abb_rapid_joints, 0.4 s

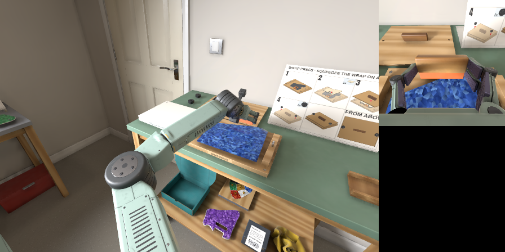R joints -68 92 77 86 110 49 -24, 942 240 86, 84 0 -54, 0 -100 0, 99. Torso joints 581. Base. Head 34 31. Camera 230 50 453, 71 48 -52, 56 -83 0
MoveAbsJ [-68.0,92.0,77.3,86.5,109.7,49.2,-24.5], vmax, fine, tool0;
g_MoveTo 99.2;
Set_torso [580.7];
Set_base [0.0,0.0,0.0];
Set_head [34.1,31.3];

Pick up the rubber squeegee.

MoveAbsJ [-68.4,90.9,78.4,87.6,111.9,48.5,-26.2], vmax, fine, tool0;
g_MoveTo 88.8;
